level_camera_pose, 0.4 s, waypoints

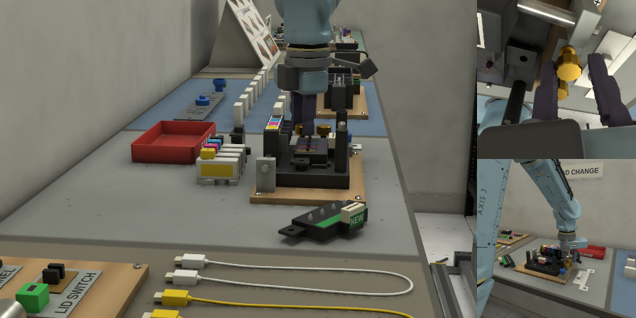R 101 236 1018, 0 100 0, -37 0 93, 27. Base. Camera 1141, 0 27 96, 100 1 0
R525559505500600500463500593027 B500500500

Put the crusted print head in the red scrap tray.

R525554504500600500463500593027 B500499500
